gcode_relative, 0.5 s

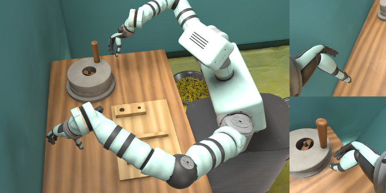R 545 -306 126, 22 45 -86, 61 -76 -24, 21, tips 13 20 105, 18 54 105, 4 54 105. L 698 235 210, 0 0 -100, -93 37 0, 80, tips 13 7 104, 18 -86 105, 3 -86 105. Base. Camera 501 785 1012, -6 -67 -74, -100 9 0

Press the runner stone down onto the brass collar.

T1 G91 G1 X9.7 Y10.0 Z-40.4 A-0.2 B0.6 C-1.7 S3.5
T1 M100 (thumb) 0.2 6.9 0.1
T1 M100 (index) 0.0 -8.2 0.2
T1 M100 (middle) 0.0 -7.4 0.1
